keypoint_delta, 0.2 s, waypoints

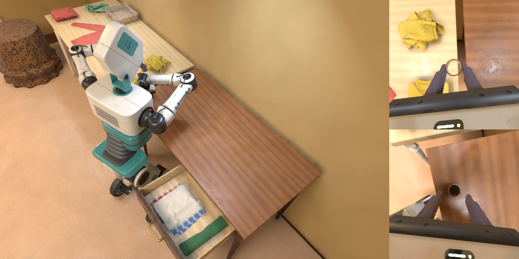R -293 1252 1292, -8 96 28, 96 0 28, 66. L -337 1176 1559, 31 91 28, 67 0 -74, 43. Base. Camera 2118, 3 77 64, 100 -3 0

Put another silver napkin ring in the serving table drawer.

R497525507505500501496500498 L500500500497500503503500497 B500500500
